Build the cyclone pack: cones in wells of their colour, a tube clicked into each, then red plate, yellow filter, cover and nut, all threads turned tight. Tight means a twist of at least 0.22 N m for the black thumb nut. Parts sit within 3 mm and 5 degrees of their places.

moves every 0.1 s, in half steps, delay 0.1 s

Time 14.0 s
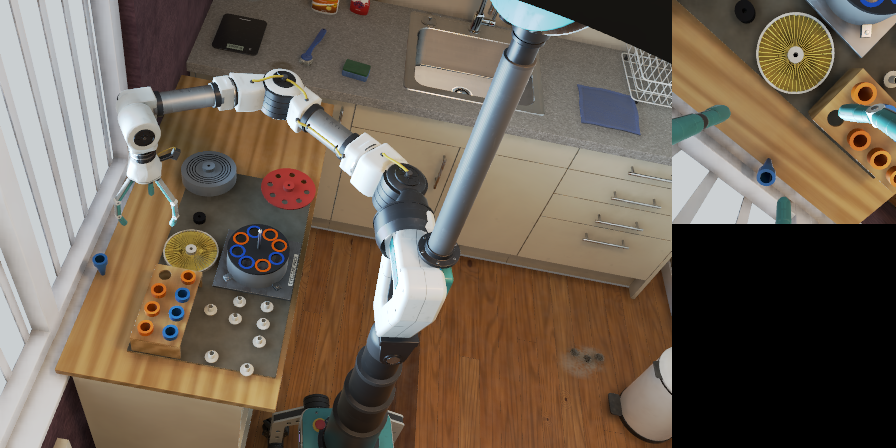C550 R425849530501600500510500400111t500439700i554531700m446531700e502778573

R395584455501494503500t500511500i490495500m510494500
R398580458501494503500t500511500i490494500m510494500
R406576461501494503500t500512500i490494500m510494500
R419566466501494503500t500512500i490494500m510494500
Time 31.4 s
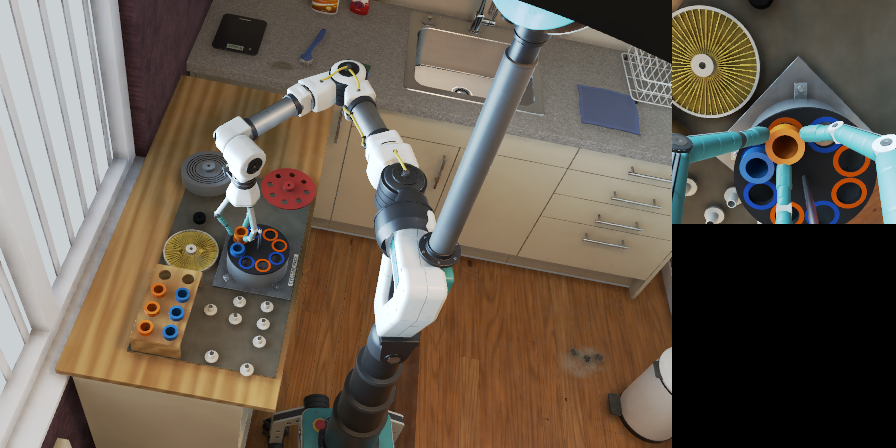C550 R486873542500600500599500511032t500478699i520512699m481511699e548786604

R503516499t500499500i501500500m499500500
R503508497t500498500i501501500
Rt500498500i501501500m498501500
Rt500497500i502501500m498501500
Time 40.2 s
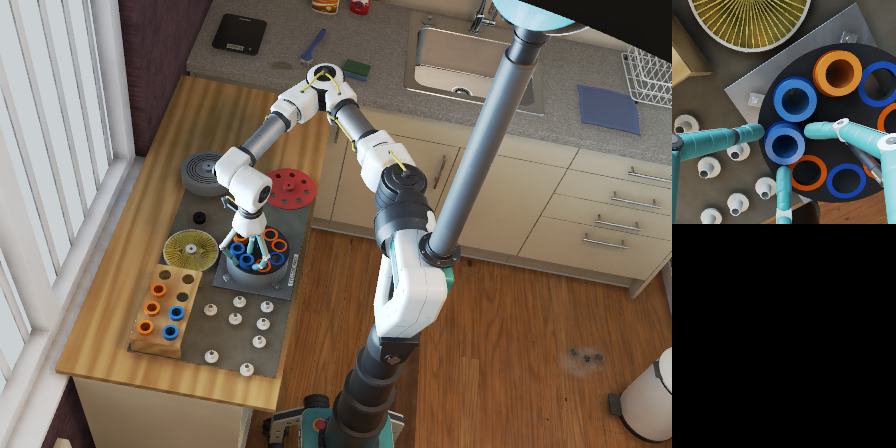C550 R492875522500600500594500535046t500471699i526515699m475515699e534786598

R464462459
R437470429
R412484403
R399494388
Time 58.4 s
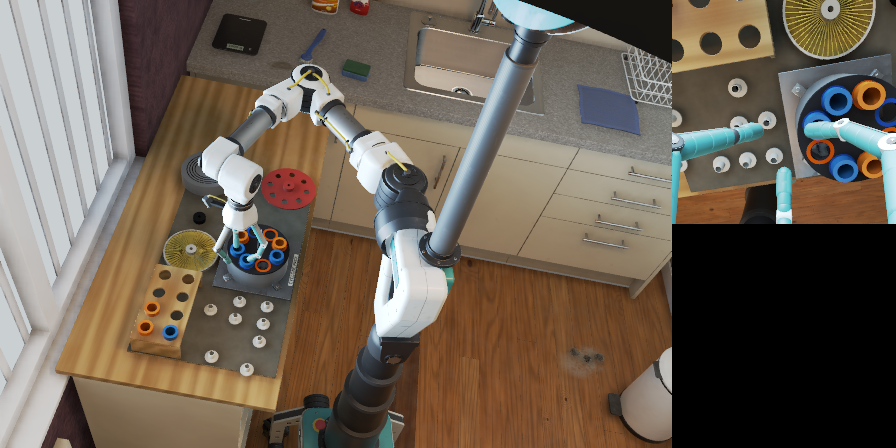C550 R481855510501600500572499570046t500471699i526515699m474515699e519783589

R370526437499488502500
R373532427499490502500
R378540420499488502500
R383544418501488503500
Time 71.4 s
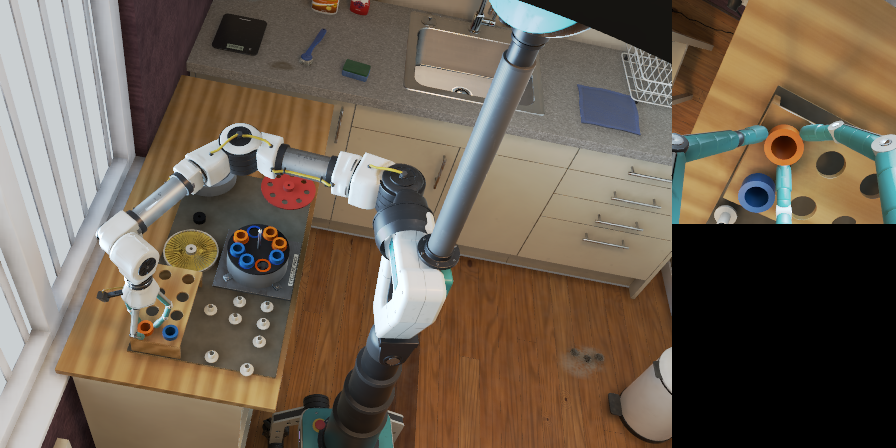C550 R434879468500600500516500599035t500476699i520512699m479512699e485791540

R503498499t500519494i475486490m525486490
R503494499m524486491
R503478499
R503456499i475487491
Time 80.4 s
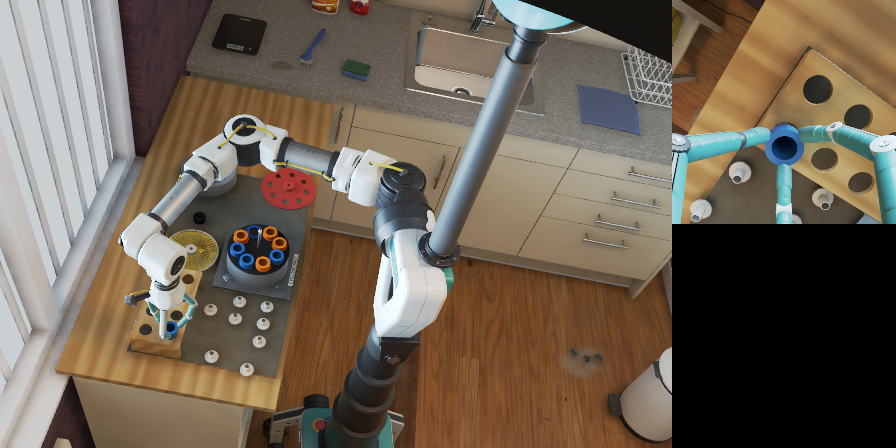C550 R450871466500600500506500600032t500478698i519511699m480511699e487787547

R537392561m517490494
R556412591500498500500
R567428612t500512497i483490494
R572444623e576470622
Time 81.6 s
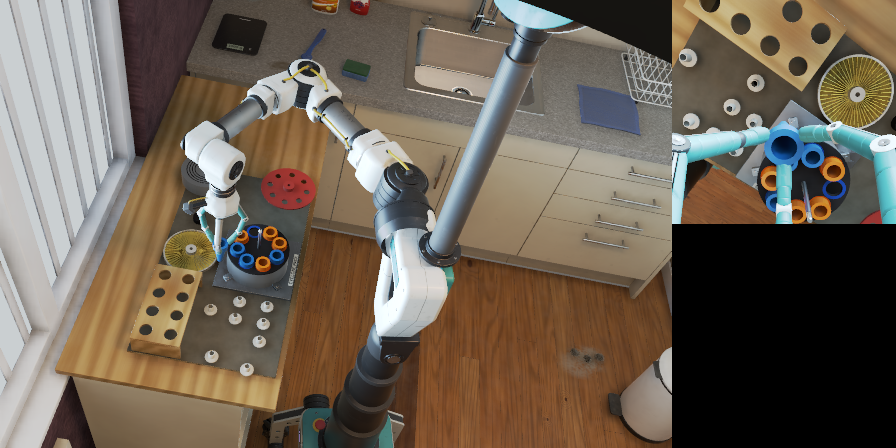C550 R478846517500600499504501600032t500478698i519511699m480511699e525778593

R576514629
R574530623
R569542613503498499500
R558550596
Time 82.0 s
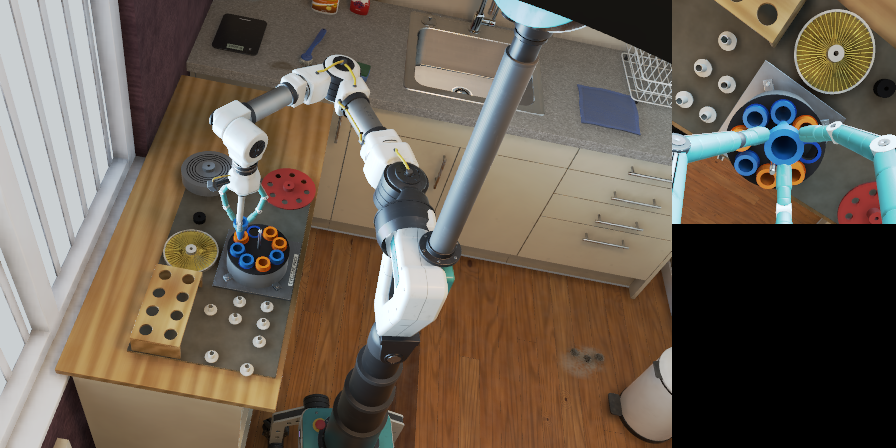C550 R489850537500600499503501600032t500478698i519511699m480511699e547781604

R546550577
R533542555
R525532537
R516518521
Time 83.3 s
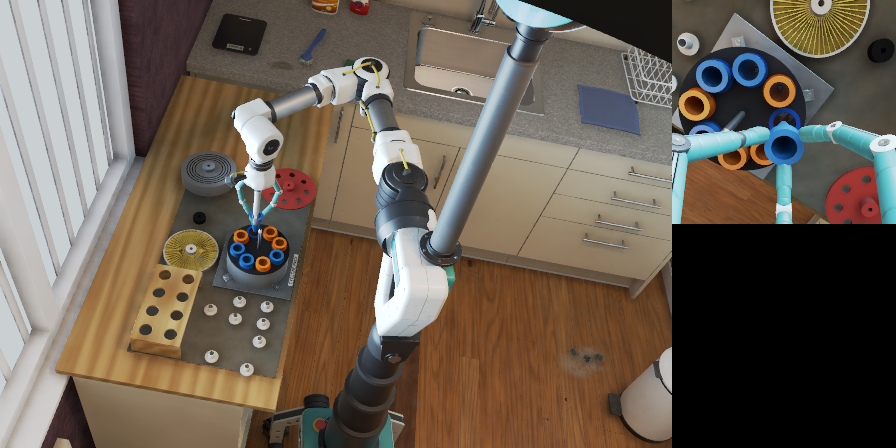C550 R496862549500600500502500600032t500478699i519511699m480511699e561784607

R501562498
R503556497
R503546499499500502500
R503536499t500508498i487493496m512493496
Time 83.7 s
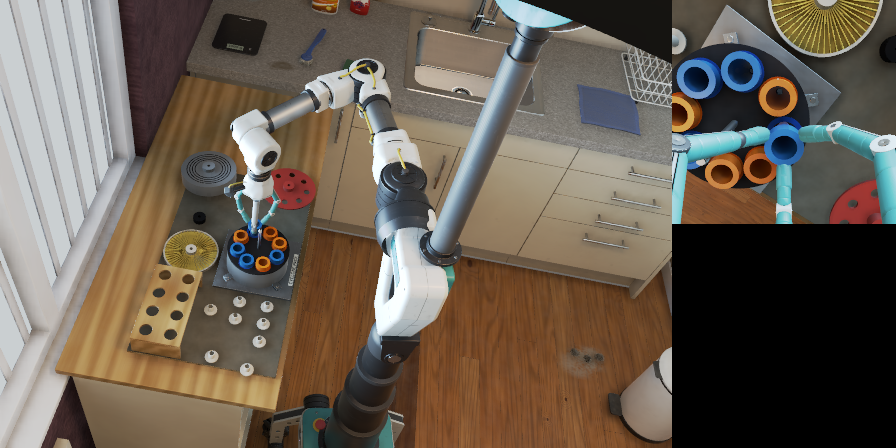C550 R495872549500600500502500600032t500478699i519511699m480511699e560785607

R503524499t500503499i496498499m504498499
R503514499t500499500i501500500m499500500
Rt500499500i501500500m499501500
R501502496t500498500i502501500m499501500
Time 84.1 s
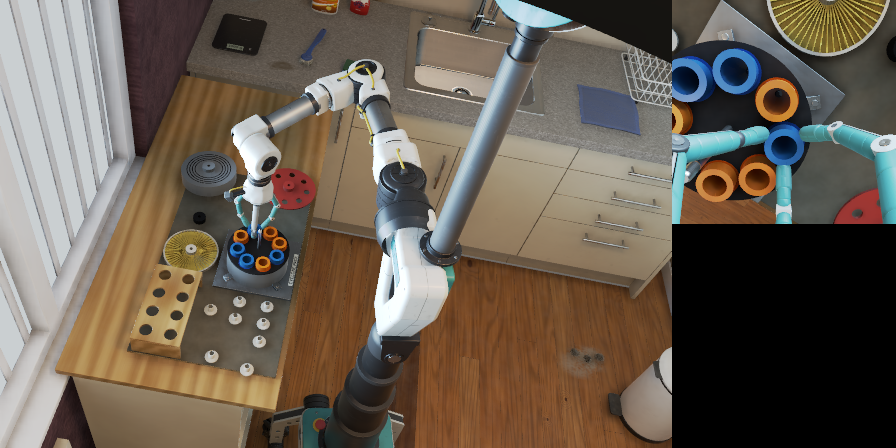C550 R495875549500600500502500600035t500476699i521512699m478512699e560785607

Rt500498500i502501500m498501500
Rt500496500i503502500m497502500
Ri503502500
Rt500497500i503502500
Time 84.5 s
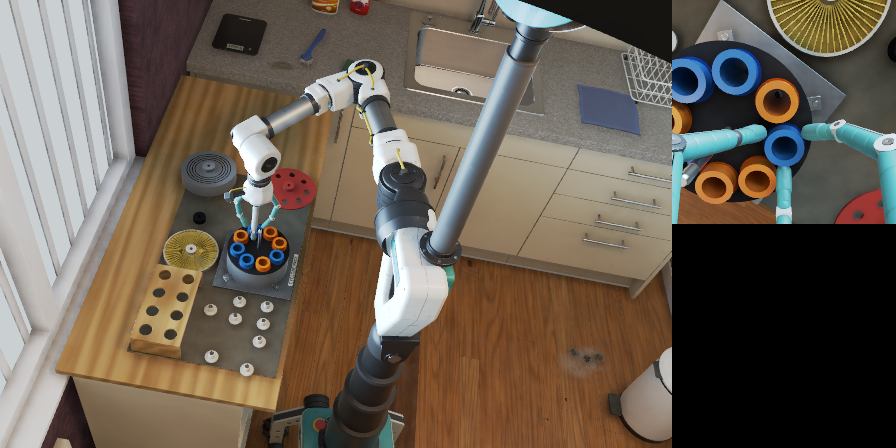C550 R495875549500600500502500600042t500472699i524514699m476514699e560785607

R503494497m499501500
R503476497t500499501
R501454496t500501501i498499500m502499500
R497420490t500507500i495497500m504498500
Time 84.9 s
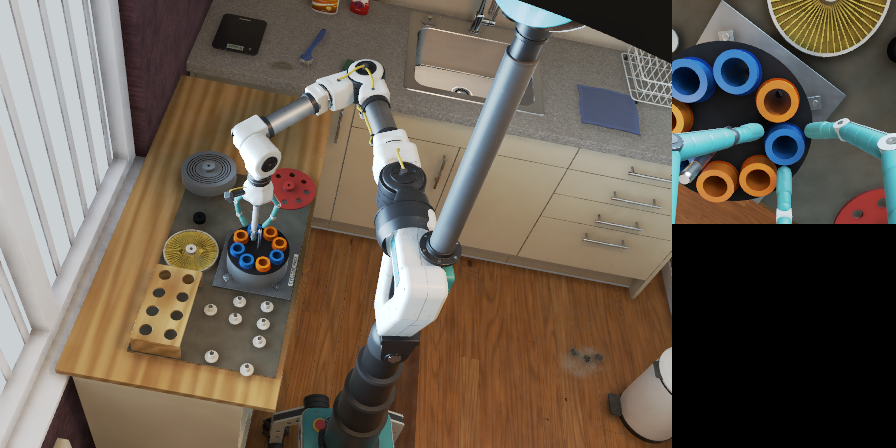C550 R495873549500600500502500600045t500471700i525515699m475514699e561785607

R488398481t500505500i496498500
R468398454t500505500i496498500m504498500
R446416427t500504500i496498500m503498500
R433456400i496498500m503498500
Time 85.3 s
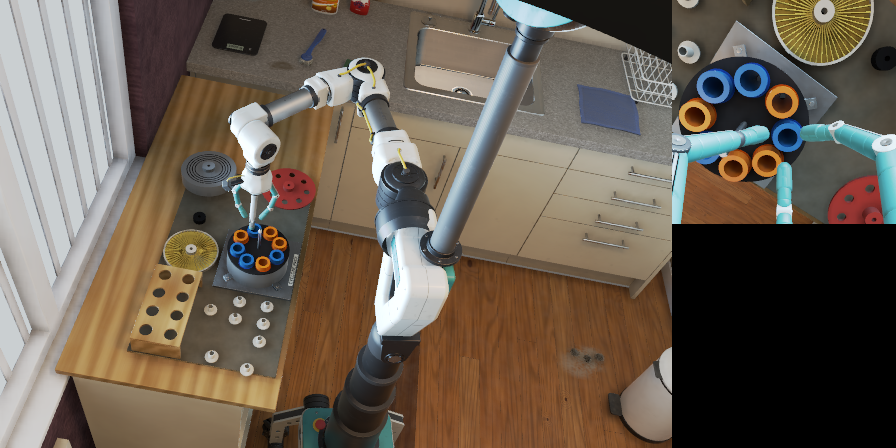C550 R492859544499600500502500600032t500478699i520512699m480512699e555784606

R430492380t500503499i497498499m503498499
R452520367t500509497i489493496m512493496
R478534357t500501500i498499500m501499500e373490440
R511544357t500506499i492495498m507496498e390490440
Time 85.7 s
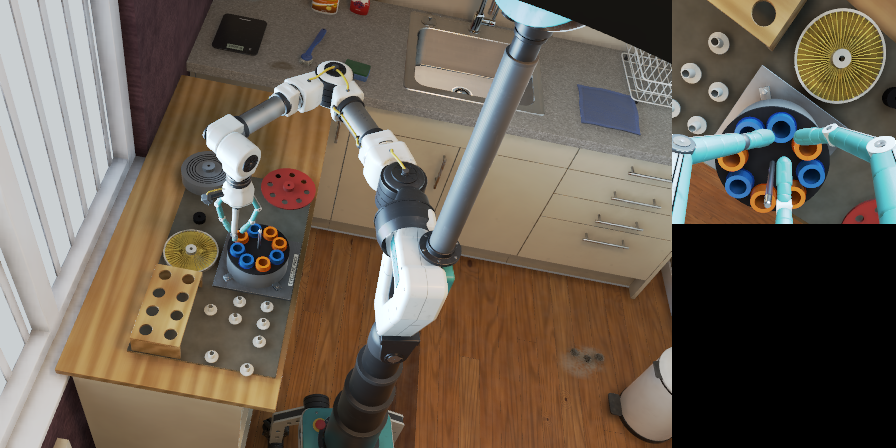C550 R483860526500600500502500600015t500485697i512507697m488507697e533785598

R536550362t500495502i506503503m494503503e405496441
R546570383m496502502e423518448
R544586405e438534454
R533594433e459540468
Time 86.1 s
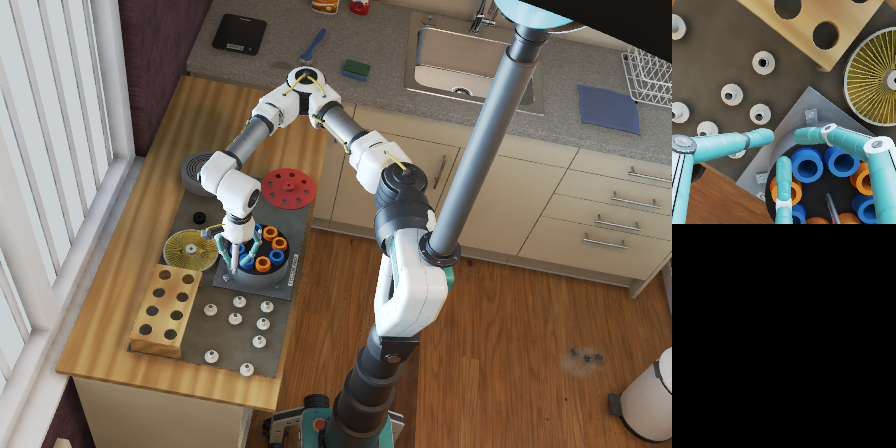C550 R487869507500600501502499600026t500481699i517509700m483509699e518785588

R524590460e476540478
R515574478e489530489
R509554488
R504532495
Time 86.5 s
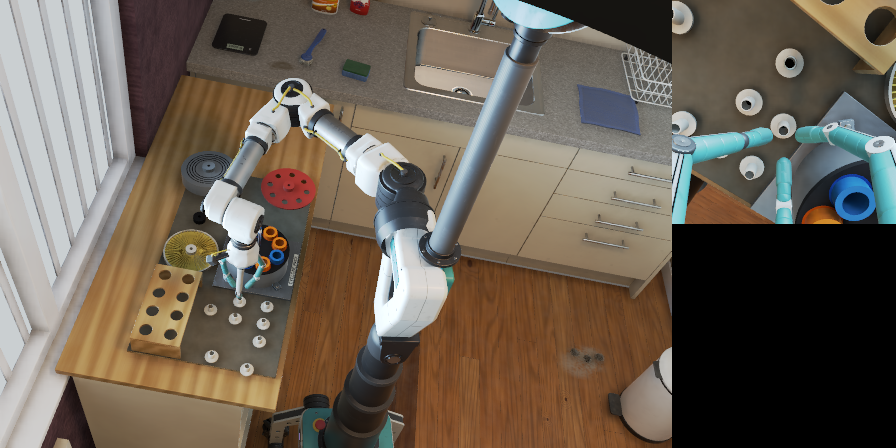C550 R490882502500600500502500600026t500480699i517510700m483510700e514790585

hold
hold
hold
hold
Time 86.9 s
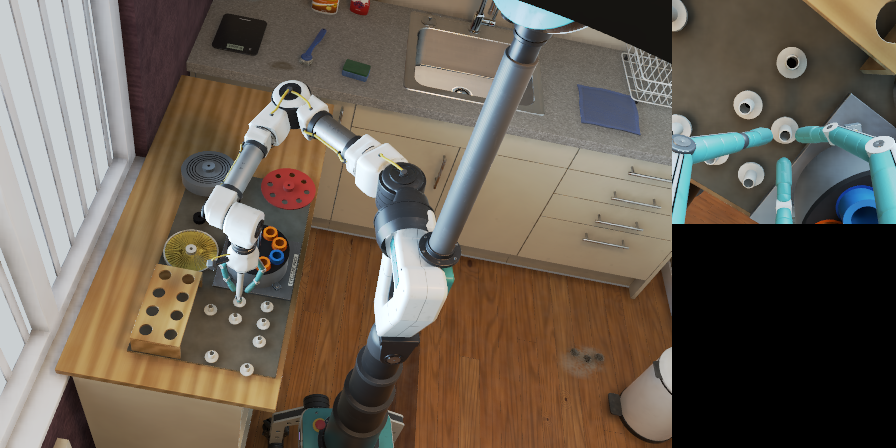C550 R490884502500600500502500600026t500480699i517510700m483510700e514791584

R503514499
R503530499
R503540499
R503542499
R503536499
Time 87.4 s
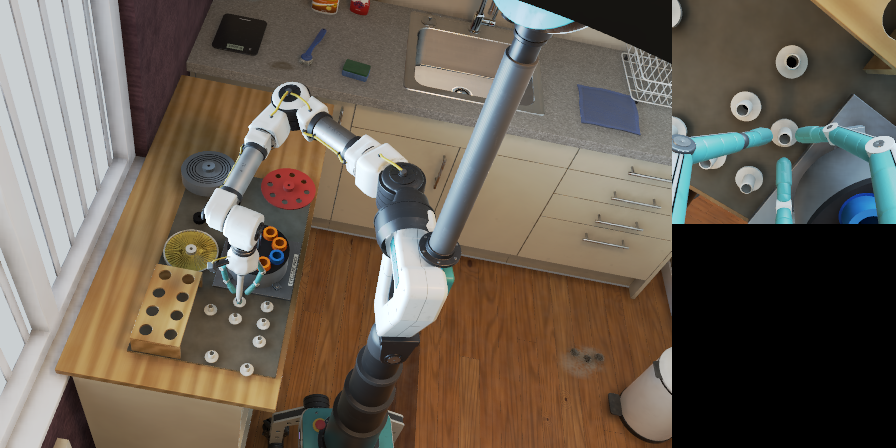C550 R490888502500600500502500600026t500480699i517510700m483510700e513793584

R501528498
hold
hold
hold
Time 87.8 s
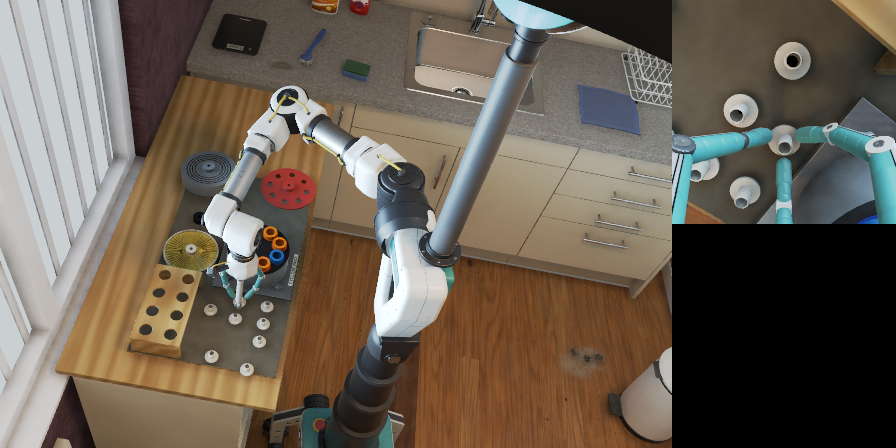C550 R490893502500600500502500600026t500480699i517510700m483510700e513795583

Rt500503500i497498500m503499500
Rt500505500i495497500m505498500
Rt500505500i495497500m505497500
R503498499t500502500i496498499m503498499
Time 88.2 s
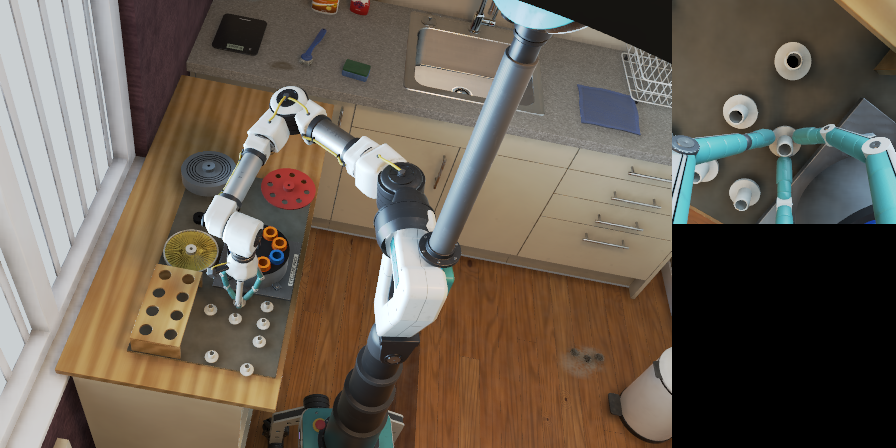C550 R490893502500600500502500600017t500485699i513507700m487508700e513795583

Rt500507498i490495497m509494497
Rt500503499i496498498m503498499
R503496497t500507498i491495497m509495497
R503482497t500511496i486492494m514492494
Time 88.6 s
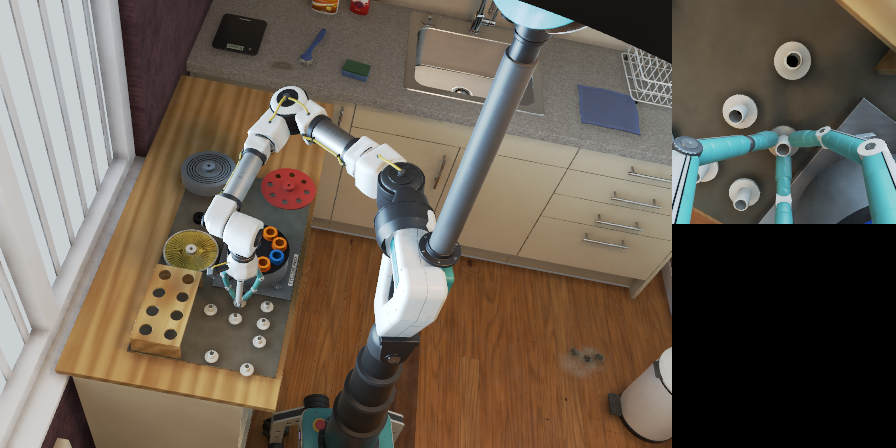C550 R490893502500600500502500600012t500487699i510506699m489506699e513795584

R503462499t500510497i487492495m514493495
R503432503t500508498i489493496m511494496
R503408510t500507498i490494496
R506390524t500506498m509495497
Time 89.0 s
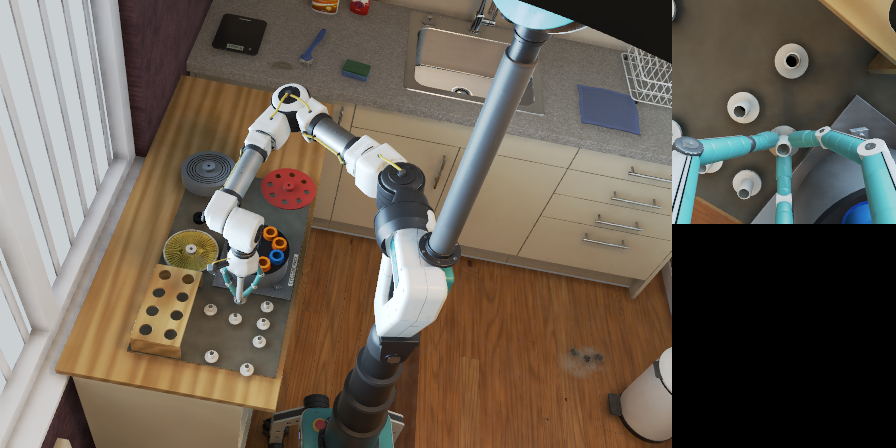C550 R490885503500600500502500600011t500488699i510505699m490506699e515792585

R507382539t500505498i492496497m508496497
R510392559t500504499i493496498m507497498e568452551
R511412573i494496498m506497498
R512444577501498498500i493496497m507496497
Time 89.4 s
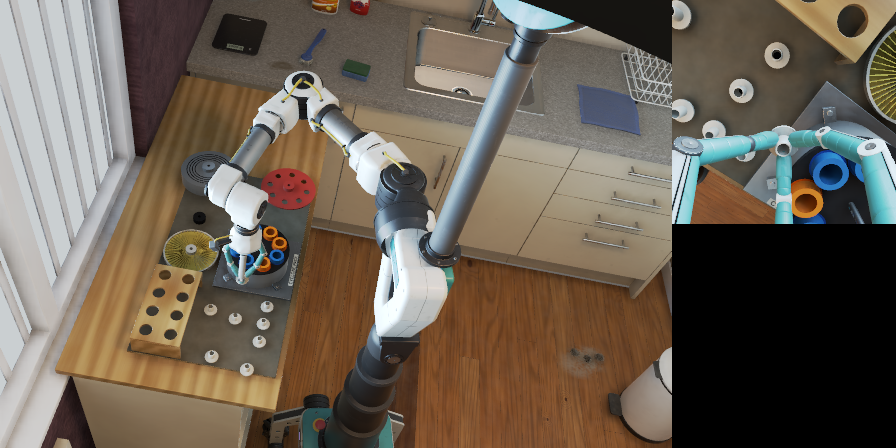C550 R491869510499600500502500600012t500487699i510506699m489506699e523785592

R511470573
R510490559t500504499i494497498m506497498
R507498543t500503499m505498499
R505500526
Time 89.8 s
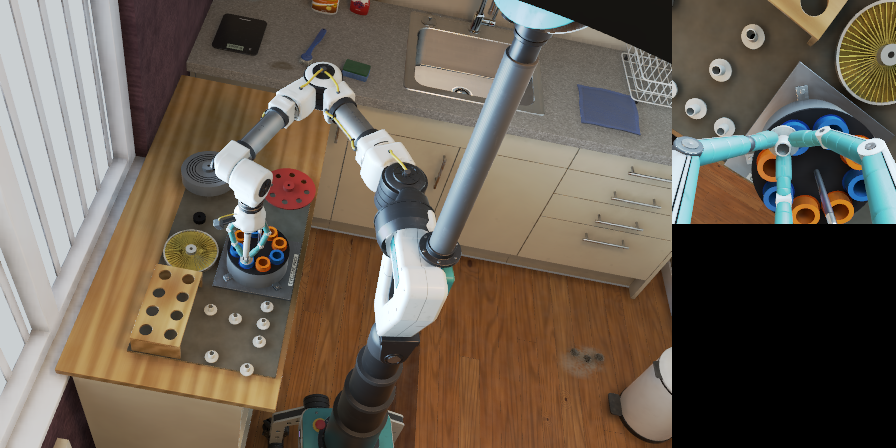C550 R492866521500600500501500600012t500487699i510506699m489506699e533784598

Ri495497498
hold
Ri496498499m505498498
Rt500502499m504499498
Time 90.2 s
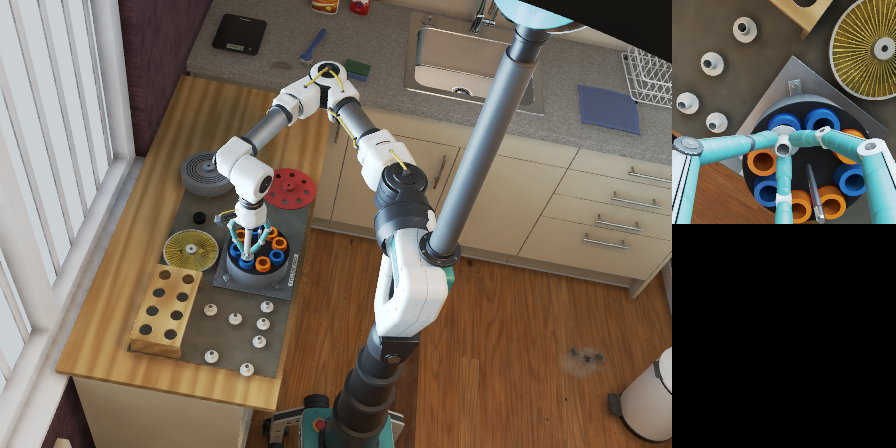C550 R492866522500600500501500600012t500487699i510506699m489506699e535784599

Ri497498499
R503500497
R501508498t500505499i492496497m507496498
R501518498t500508497i488493495m512493496
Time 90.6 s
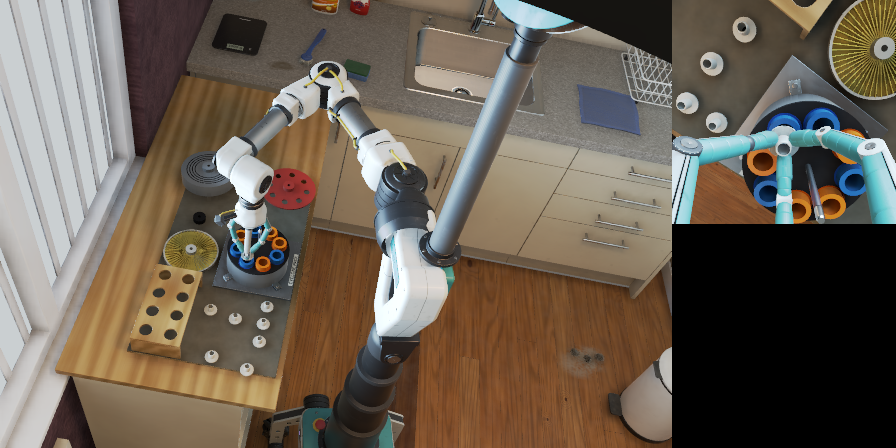C550 R492867522500600500501500600012t500487699i511506699m489506699e535784599

R501524498t500509497i487493494m513493495
R501526498t500508498i488494496m511494496
R503530499t500507498i489494496m510494496
R503532499
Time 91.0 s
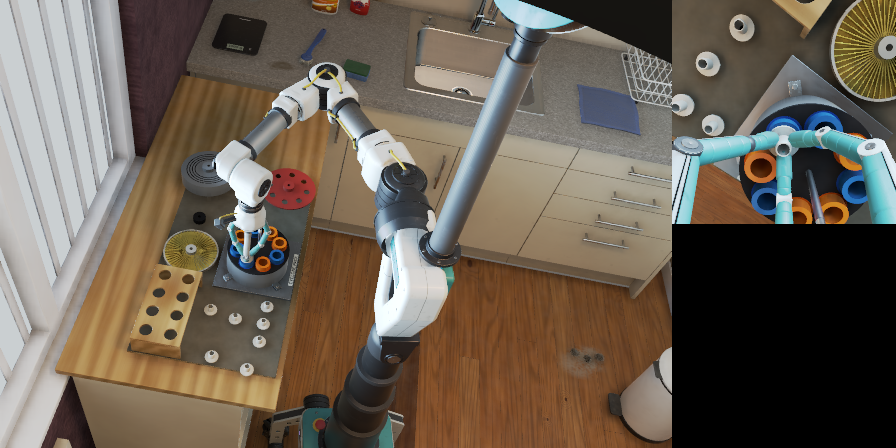C550 R492871522500600500501500600011t500488699i510506699m490506699e534785598

R503532499t500506498i491495497m509495497
R503532499t500504498i492496497m508496497
R503532499t500507498i490494496m510494497
R503526499t500510497i485491495m514491495
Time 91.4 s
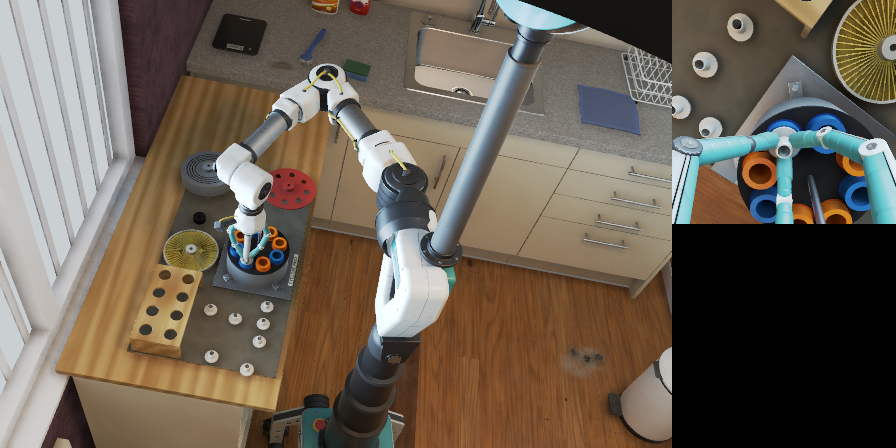C550 R492872522499600500501500600011t500489697i510506697m490507697e534786598

R503502499t500513496i481489493m518489493
R502482501t500513496i481488493m519488493
R502476501
R503478499
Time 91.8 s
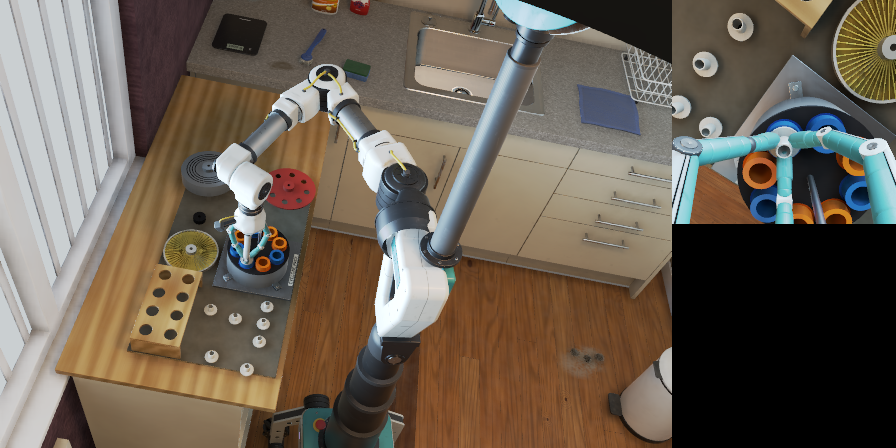C550 R492871523500600500501500600010t500488698i510505698m490506698e535786599

hold
hold
hold
hold
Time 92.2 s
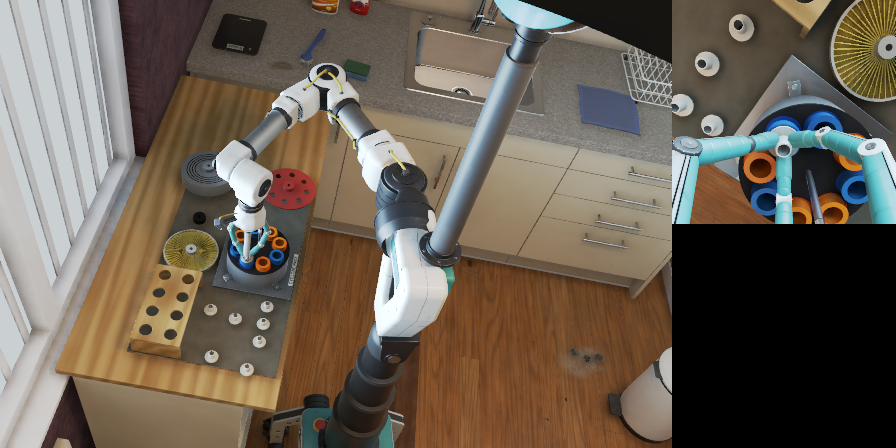C550 R492870522500600500501500600010t500488698i510505698m490506698e535786599

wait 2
R503504497
R503512497t500511496i485492494m514492494
Rt500504499i495497498m505497498
R503508499t500499500i501500500m499500500
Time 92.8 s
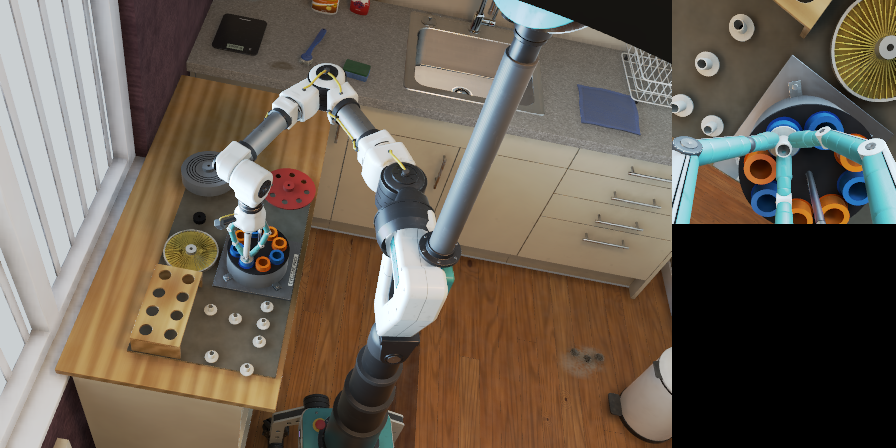C550 R492871522500600500501500600011t500488698i510506698m490506698e534786598

Rt500499500i501500500m499501500
R501500498t500498500i501501500m499501500
Rt500498500i502501500m498501500
Rt500496500i503502500m497501500
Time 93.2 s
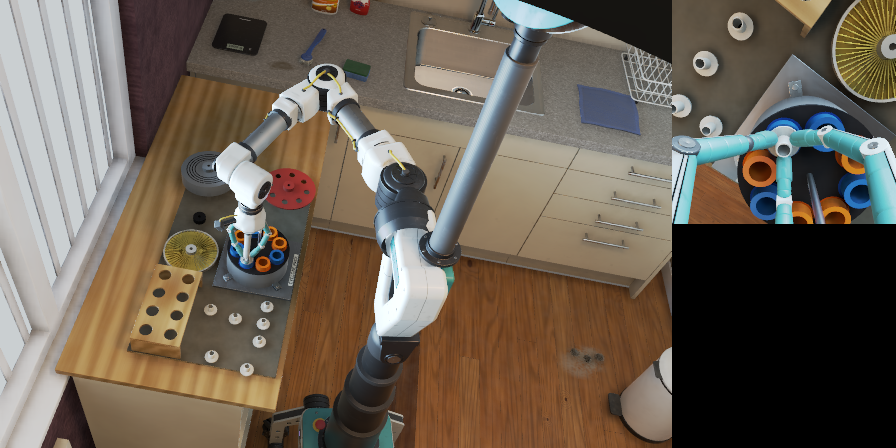C550 R492871522500600500501500600015t500485698i512507699m488507698e534786598

Rt500497500i504502500m497502500
Rt500497500i504502500m497502500
Rt500498501m497502501
R503494497t500498501i502501501
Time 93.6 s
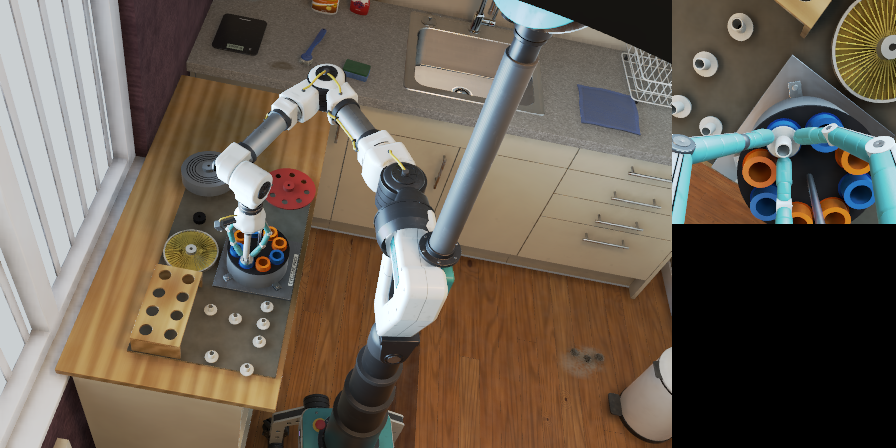C550 R492871522500600500501500600024t500481699i516509699m484509699e534786598

R503480497e509488505
R503468491m501500500
R505474463m500500501
R511494431m499500500
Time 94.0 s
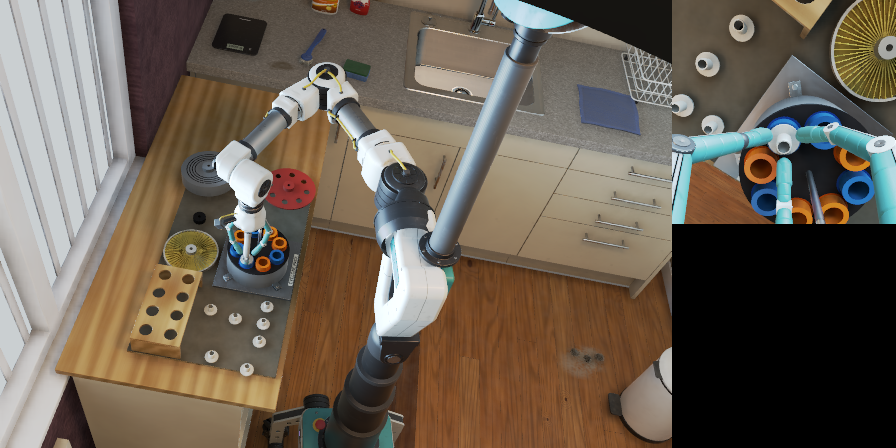C550 R492868521500600500501500600027t500480699i518510700m483510700e534784598

R527522410m499500500
R546544404
R567556416
R579558431
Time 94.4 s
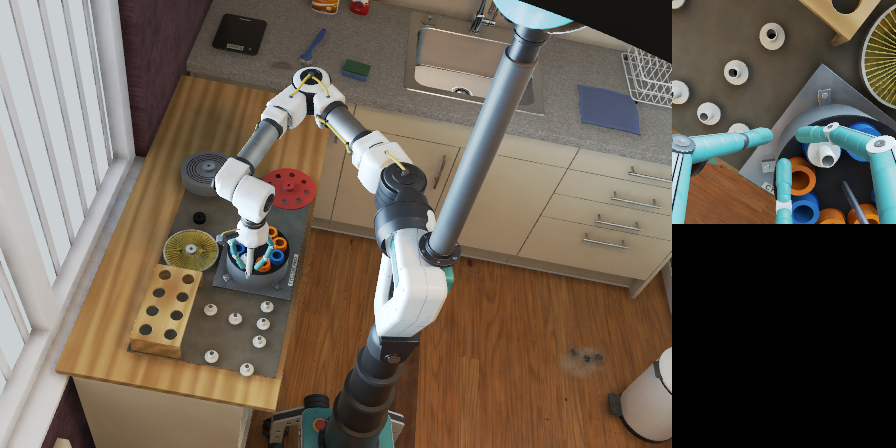C550 R497873508500600501501499600027t500480699i518510700m482510700e522787591

R575556447
R561550457
R543540465e480520484
R529530473e485512488
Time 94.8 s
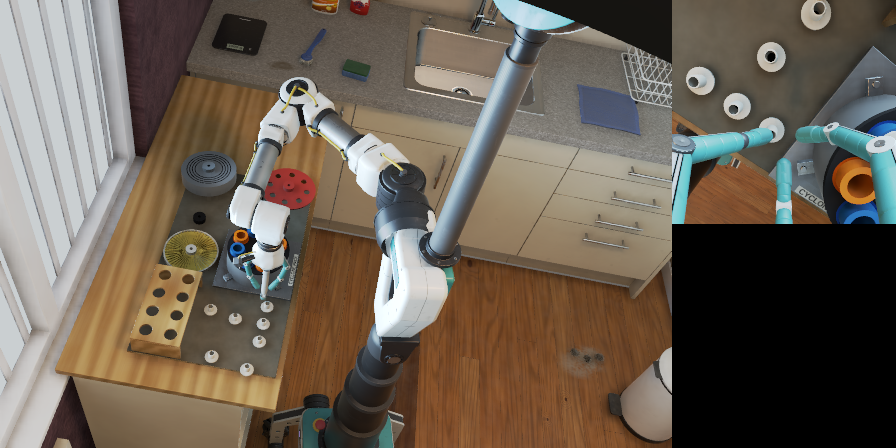C550 R507881501500600500501500600027t500480699i518510700m482510700e517792587

R517518483
hold
hold
hold
